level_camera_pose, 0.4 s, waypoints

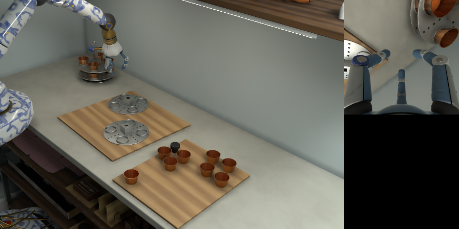R -239 800 1801, 7 96 28, 40 -28 87, 57, tips 0 -37 147, 32 18 147, -32 18 146. Base. Camera 917, 2 50 86, 100 -4 0
R440700700507596528540472587057t500500500i500500500m500500500 B500500500

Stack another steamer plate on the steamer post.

R454705664516590540535457583057t500501500
